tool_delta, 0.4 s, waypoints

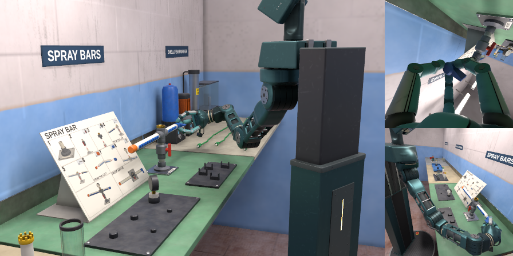R -67 344 1780, -85 13 -50, 47 -20 -86, 22, tips 0 -18 152, 18 10 152, -16 9 152. Base. Camera 504, 0 20 98, 100 1 0

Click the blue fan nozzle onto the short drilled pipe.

R500513515500500500497t500529482i464480472m537481470 B500500500
